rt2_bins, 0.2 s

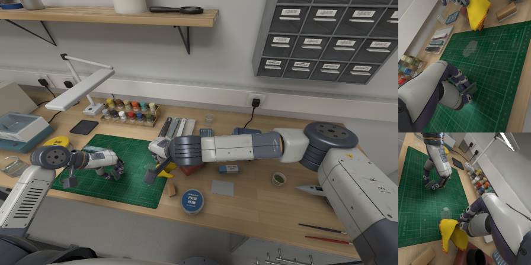R 411 208 110, 11 17 -98, 52 83 21, 0, tips 14 39 125, 22 48 125, 6 50 126, -12 47 121, -28 88 110. L 374 399 19, 0 0 -100, -76 65 0, 14, tips 15 -29 124, 21 -59 125, 4 -57 125, -13 -54 122, -27 -55 109. Camera 130 14 572, 69 12 -71, 17 -98 0

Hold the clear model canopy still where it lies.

0 128 128 128 128 128 128 255 128 128 128 128 128 128 128 128 128 128 128 128 128 128 128 128 128 128 128 128 128 206 128 132 128 128 125 128 128 125 128 128 126 128 128 125 128
